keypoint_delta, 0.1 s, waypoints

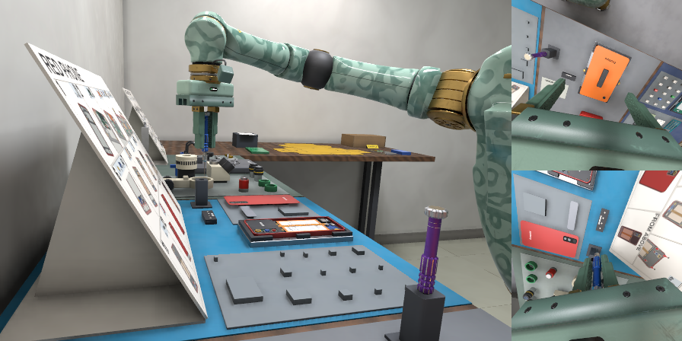R -101 77 738, 0 100 1, -71 1 -71, 18. L 231 -13 150, 0 100 0, 40 0 -91, 110. Base. Camera 221, 1 18 98, 100 -5 0

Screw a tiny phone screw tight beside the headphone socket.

R507515484486500485511499510 L500500500 B500501500
